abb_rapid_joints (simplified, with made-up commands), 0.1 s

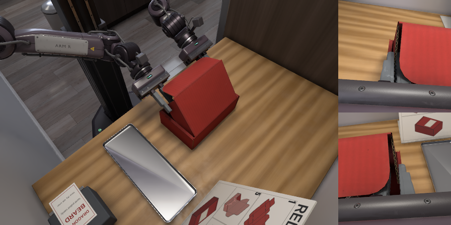R joints 10 17 -77 82 62 -29 31, 471 -39 931, 91 -1 -42, -2 -100 -2, 13. L joints -10 28 -47 94 42 -16 28, 473 166 931, 91 2 -42, 3 -100 3, 2. Torso joints 933. Base. Camera 743 -278 1448, -42 36 -84, 69 72 -4
T_ROB_R: MoveAbsJ [9.7,17.4,-77.3,81.6,61.6,-29.2,30.7], v10, fine, tool0;
T_ROB_R: g_MoveTo 13.2;
T_ROB_L: MoveAbsJ [-10.2,28.2,-47.2,94.2,42.0,-16.4,28.1], v10, fine, tool0;
T_ROB_L: g_MoveTo 2.0;
Set_torso [932.9];
Set_base [0.0,0.0,0.0];

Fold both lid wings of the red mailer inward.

T_ROB_R: MoveAbsJ [7.8,19.8,-78.1,86.2,64.4,-29.1,28.3], v200, fine, tool0;
T_ROB_R: g_MoveTo 13.1;
T_ROB_L: MoveAbsJ [-10.2,28.2,-47.2,94.2,41.9,-16.6,27.9], v20, fine, tool0;
T_ROB_L: g_MoveTo 0.3;
Set_base [0.0,-0.1,0.0];
